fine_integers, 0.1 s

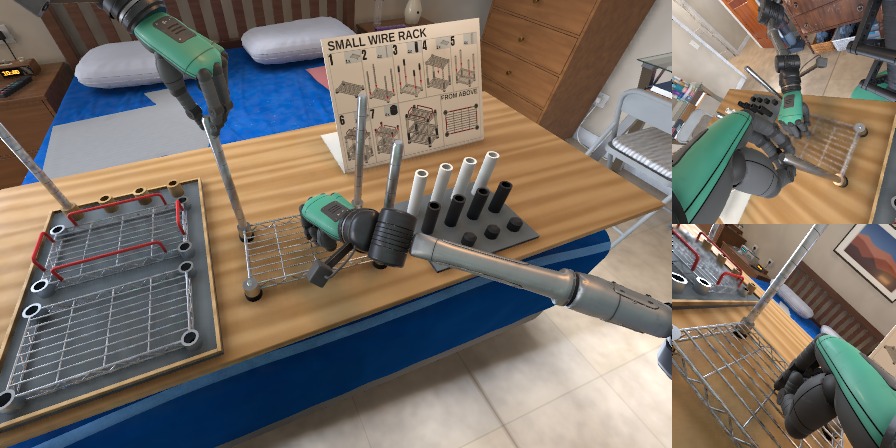R 525 99 233, 28 28 -92, 64 66 40, 0, tips 21 44 80, 17 50 125, 6 44 74, -10 40 66, -22 38 60. L 550 242 446, 1 0 -100, 23 97 0, 2, tips 15 -37 123, 24 -62 125, 5 -48 124, -10 -42 56, -22 -41 51. Base. Head 6 39. Camera 143 8 683, 68 8 -73, 10 -100 -1
52476,9935,23342,11034,27148,5576,0,2122,4405,8041,1685,4986,12503,595,4365,7441,-982,4020,6649,-2227,3844,6016,55033,24231,44619,3646,31139,-36,241,1454,-3738,12340,2407,-6167,12541,548,-4792,12392,-1013,-4212,5616,-2169,-4130,5086,0,0,0,992,6836

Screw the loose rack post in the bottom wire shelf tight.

52393,9645,21670,11144,27271,5200,0,2149,4402,8061,1685,4985,12402,588,4354,7486,-984,4020,6640,-2225,3844,6008,54938,24122,44481,9311,30123,-113,0,1757,-4741,12039,2206,-5167,12240,547,-4688,12386,-1026,-4236,5591,-2109,-4086,5143,-2,-18,2,985,6834
